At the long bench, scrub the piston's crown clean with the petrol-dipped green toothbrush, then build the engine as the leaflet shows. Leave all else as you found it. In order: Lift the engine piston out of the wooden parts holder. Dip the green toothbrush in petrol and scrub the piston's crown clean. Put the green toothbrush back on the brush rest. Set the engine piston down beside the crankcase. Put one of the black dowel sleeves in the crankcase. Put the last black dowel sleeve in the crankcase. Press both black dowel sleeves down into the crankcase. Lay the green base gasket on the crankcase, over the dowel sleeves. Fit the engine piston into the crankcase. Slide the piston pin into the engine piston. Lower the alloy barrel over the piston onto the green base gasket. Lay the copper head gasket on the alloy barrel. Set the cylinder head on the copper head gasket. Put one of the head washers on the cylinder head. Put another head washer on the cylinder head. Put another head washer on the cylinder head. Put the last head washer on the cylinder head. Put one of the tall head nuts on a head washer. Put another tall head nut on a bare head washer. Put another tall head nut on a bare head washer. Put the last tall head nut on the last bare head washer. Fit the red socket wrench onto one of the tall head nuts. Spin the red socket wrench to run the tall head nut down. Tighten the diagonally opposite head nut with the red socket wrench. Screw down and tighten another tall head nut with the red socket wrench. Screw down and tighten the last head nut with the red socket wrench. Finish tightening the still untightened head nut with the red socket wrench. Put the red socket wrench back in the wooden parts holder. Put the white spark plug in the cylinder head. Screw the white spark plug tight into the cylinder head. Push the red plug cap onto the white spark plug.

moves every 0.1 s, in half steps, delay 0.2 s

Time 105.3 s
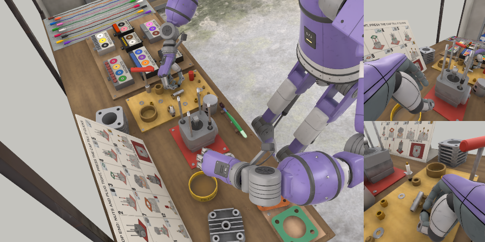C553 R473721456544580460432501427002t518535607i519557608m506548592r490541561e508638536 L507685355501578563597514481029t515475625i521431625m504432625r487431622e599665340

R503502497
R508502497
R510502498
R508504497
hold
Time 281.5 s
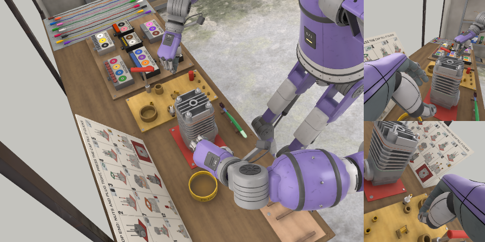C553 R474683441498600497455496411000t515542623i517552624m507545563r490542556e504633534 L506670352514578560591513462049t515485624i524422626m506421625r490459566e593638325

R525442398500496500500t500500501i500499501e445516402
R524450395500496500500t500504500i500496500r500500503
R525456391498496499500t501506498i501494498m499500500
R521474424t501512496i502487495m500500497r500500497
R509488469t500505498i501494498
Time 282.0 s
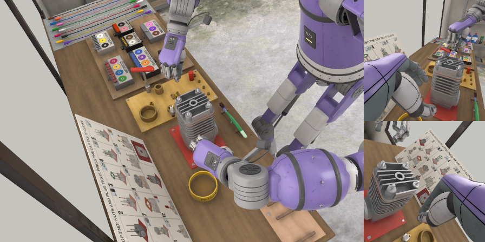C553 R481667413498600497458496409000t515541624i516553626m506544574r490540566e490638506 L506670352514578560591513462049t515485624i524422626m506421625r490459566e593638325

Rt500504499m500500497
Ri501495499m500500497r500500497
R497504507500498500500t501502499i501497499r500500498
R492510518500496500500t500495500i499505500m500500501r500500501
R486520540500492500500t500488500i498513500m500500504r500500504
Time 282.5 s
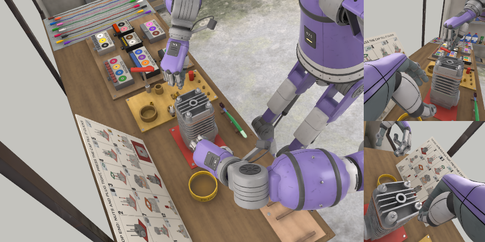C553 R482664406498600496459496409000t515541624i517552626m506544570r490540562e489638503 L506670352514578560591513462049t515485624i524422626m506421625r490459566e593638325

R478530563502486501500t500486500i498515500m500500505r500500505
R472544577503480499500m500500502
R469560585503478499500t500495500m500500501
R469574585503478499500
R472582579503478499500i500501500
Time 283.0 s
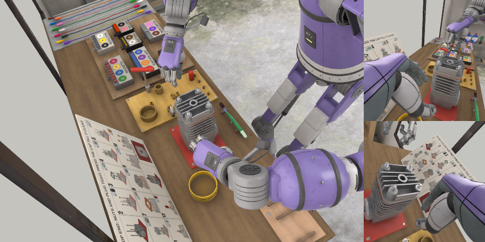C553 R477673421499600497470497405013t515527624i515566626m506544574r490540566e496638520 L506670352514578561591514462049t515485624i524422626m506421625r490459566e593638325

R474592574502476501500
R476596564502476501500
R480596554503478499500
R484588543502480501500
R490570530502484501500
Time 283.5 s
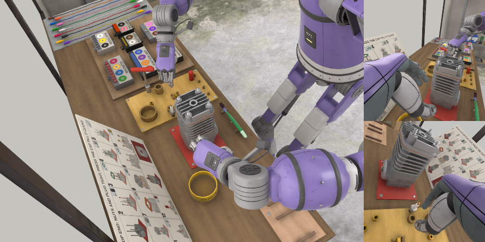C553 R470696441500600499491499400014t515526624i515567626m506544574r490540566e504640530 L506670352514578561591514462049t515485624i524422626m506421625r490459566e593638325

R495552517502490501500
R498528506500494500500
R499512502
hold
hold
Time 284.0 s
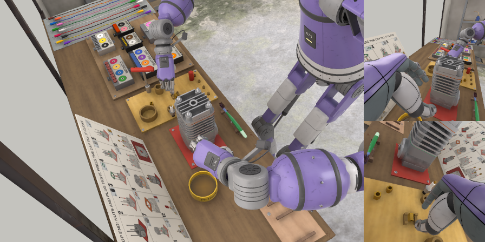C553 R468711446500600499502499400014t515526624i515567626m506544574r490540566e505644529 L506670352514578560591514462049t515485624i524422626m506421625r490459566e593638325

R503502499500494500500e494494498
R503504499500484500500
R503510499499476502500
R505514498498470499500 L500500500
R507514499498466499500
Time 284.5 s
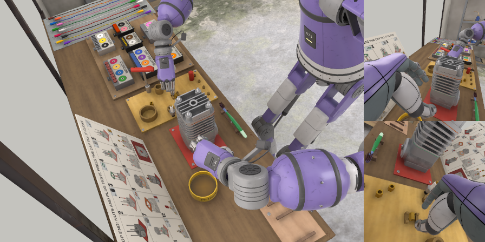C553 R468711446500600499509499400014t515526624i515567626m506544574r490540566e504644528 L506670352514578561591513462049t515485624i524422626m506421625r490459566e593638325

R505514498500464500500
R505514498500468500500
R505514498498472499500
R502514501500482500500
R502516501500490500500
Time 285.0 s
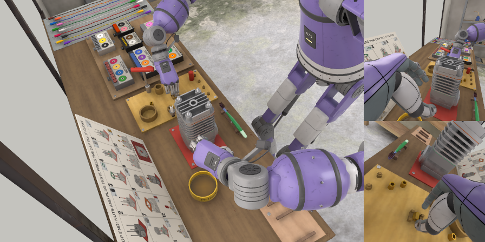C553 R470715446501600498539498408014t515526624i515567626m506544574r490540566e502648521 L506670352514578560591513462049t515485624i524422626m506421625r490459566e593638325

R502518501500496500500
R502518501
R500510500
hold
hold
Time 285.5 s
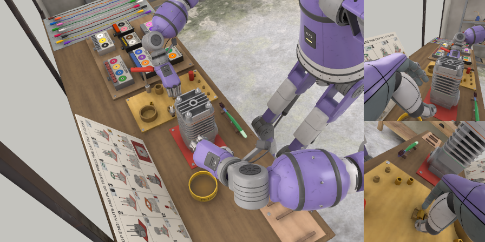C553 R470720446501600498545498411014t515526624i515567626m506544574r490540566e502650519 L506670352514578561591513462049t515485624i524422626m506421625r490459566e593638325

Rt500503500i500497500
Rt500505500i500495500
Rt500505500i500495500
Rt500505500i500494500
Rt500504500i500494500
Rt500504500i501494500
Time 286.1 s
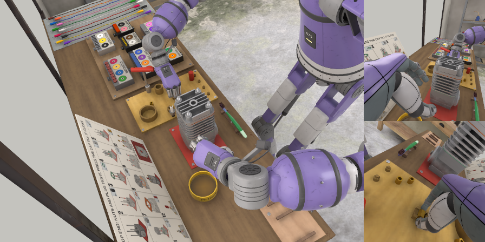C553 R470720446501600498545498411006t515531624i515562626m506544574r490540566e501650519 L506670352514578561591514462049t515485624i524422626m506421625r490459566e593638325

Rt500501500
Rt500505499i501494498m500500499r500500499
Rt501509497i502491496m500500497r500500497
Ri501492497
Rt501511497i501492498m500500497r500500497
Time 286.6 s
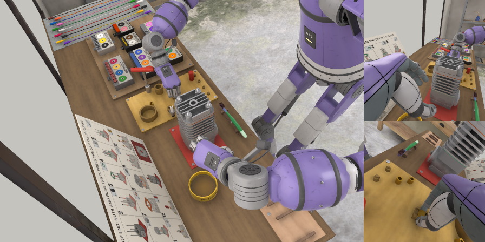C553 R470720446501600498545498411002t515533625i516557625m506544573r490540565e501650519 L506670352514578561591514462049t515485624i524422626m506421625r490459566e593638325

Rt501510498m500500497r500500497
Ri501491497m500500497
Rt501508498m500500497r500500497
hold
Rt501509497m500500497r500501497
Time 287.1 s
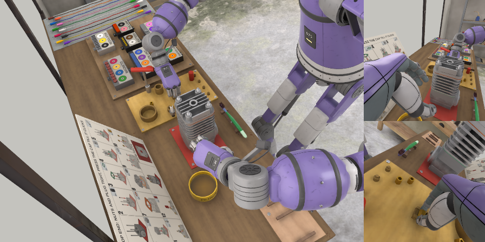C553 R470720446501600498545498411001t515534625i516557626m506544568r490540561e501650519 L506670352514578561591514462049t515485624i524422626m506421625r490459566e593638325

hold
hold
R500498500m500500497r500501498
R500490500
R500482500
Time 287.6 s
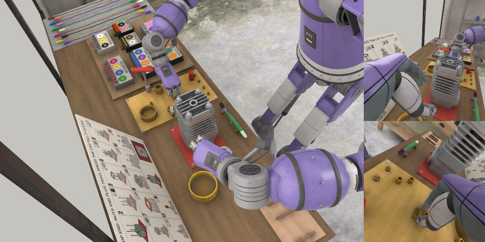C553 R470720446501600498545498411001t515534624i516557625m507544565r490542557e501650519 L506670352514578561591514462049t515485624i524422626m506421625r490459566e593638325

R500480500500498500500
R502480501500496500500
R507486505500488500500
R511494509500478500500
R517498511500470500500
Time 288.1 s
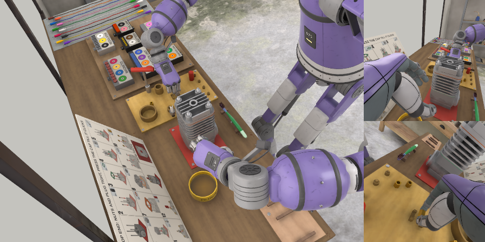C553 R471715446501600498549498413001t515534624i516557625m507544563r490542556e501648520 L506670352514578561591514462049t515485624i524422626m506421625r490459566e593638325

R521500513501464498500
R520502515501462498500
R520502515500462500500
R520500515500462500500e491494490
R520500515500464500500
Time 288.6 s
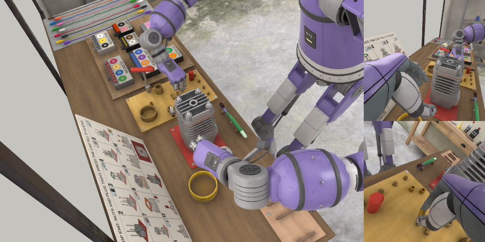C553 R476715450501600498574498433001t515534624i516557625m507544563r490542556e500648518 L506670352514578561591513462049t515485624i524422626m506421625r490459566e593638325

R518502514500464500500
R519506512500466500500
R513510510502476501500
R508514508502486501500
R503518503501494498500
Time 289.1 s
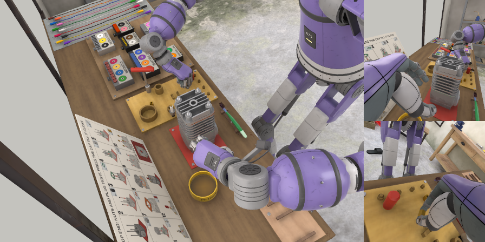C553 R481716453501600499591498458001t515534624i516557625m507544563r490542556e499648516 L506670352514578561591513462049t515485624i524422626m506421625r490459566e593638325

R502520501
R500512500500500500500
hold
R500500500
hold
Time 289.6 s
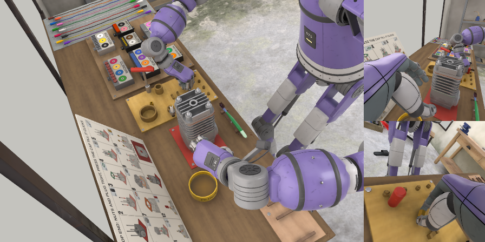C553 R481720454502600499592498461001t515534624i516557625m507544563r490542556e499650514 L506670352514578561591514462049t515485624i524422626m506421625r490459566e593638325

Rt502507498i501494498m500501500r500501500
R500502500t500502499i500498499m500501500r500501500
Rt500499500i500501500m500499500r500499500
Rt500499500i500501500m500499500r500499500
Rt500498500i500502500
R500492500t500497500i500502500
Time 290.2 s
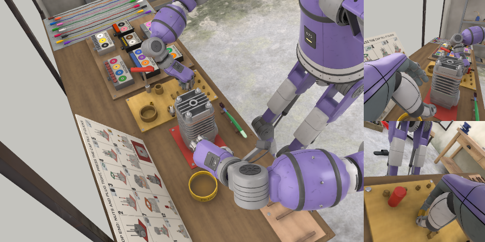C553 R481720454502600499592498461003t515533624i516559626m507544563r490542556e499650514 L506670352514578561591514462049t515485624i524422626m506421625r490459566e593638325

R500484500t500494500i499507500m500500502r500500502
R500478500499502502500t500493500i499508500r500499505
R500478500498506504500t500496500m500499507r500499505
R502484501496514509500t500499500m500500505r500499506
R502492501494522515500m500500503r500499505
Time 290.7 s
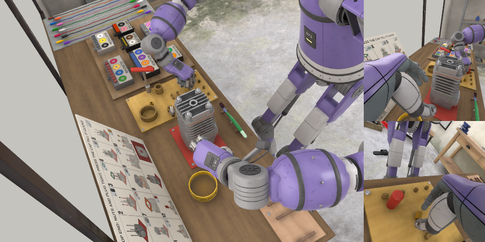C553 R481716454500600499591499459014t515526624i515567626m507544566r490541560e499648516 L506670352514578561591514462049t515485624i524422626m506421625r490459566e593638325

R504496502492528518500m500500502
R504498502492530520500r500500502
R504498502489530521500m499500502
R504498500489528521500m499500502
R506498502492530520500m500500502
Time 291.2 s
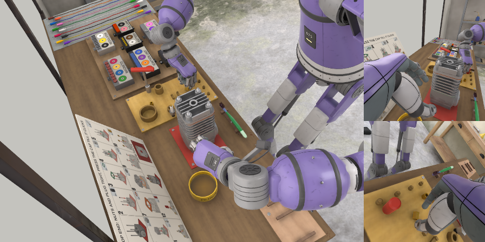C553 R481714454482598494578510438014t515526624i515568626m507543571r490540566e505644529 L506670352514578561591514462049t515485624i524422626m506421625r490459566e593638325

R504498502492530520500m500500502
R504498500492530520500i500499500m500500502
R504500500491530522500m500501502
R504500500491528522500
R504498500492528520500
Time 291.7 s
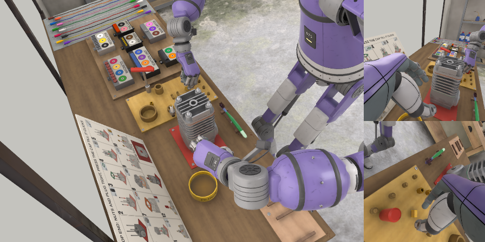C553 R482714454462592495554518418014t515526624i515568626m506543574r490540566e511639538 L506670352514578561591514462049t515485624i524422626m506421625r490459566e593638325

R504498500490530520500
R503500499489530521500
R503500497492528520500
R503498497492530520500
R503498499491530522500
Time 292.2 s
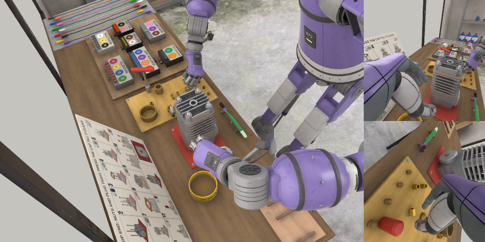C553 R482713454444583500527518405014t515526624i515567626m506544574r490540566e517640543 L506670352514578561591514462049t515485624i524422626m506421625r490459566e593638325

R503498499491530522500e528536501
R502500496491530522500
R501498498491532522500
R503498499493530523500
R501500498493530523500
